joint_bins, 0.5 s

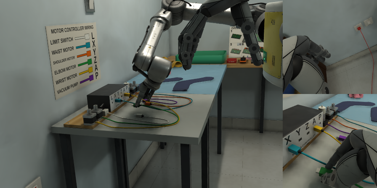R joints 100 26 -110 88 -106 91 7, 632 -102 45, 50 -3 -87, -5 -100 0, 2, tips 16 37 135, 17 63 136, 7 47 75, -11 43 66. L joints -20 77 64 128 93 -98 23, 371 564 320, 0 0 -100, -100 0 0, 104, tips 9 10 133, 25 -112 135, 7 -113 135, -11 -113 131. Torso joints 608. Base. Camera 443 1111 403, 14 -96 -25, -99 -12 -6

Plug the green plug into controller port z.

131 154 127 118 137 131 113 0 128 123 130 127 134 131 128 128 124 128 129 124 128 128 128 128 128 128 128 255 128 128 128 128 128 128 128 128 128 128 128 128 128 128 128 128
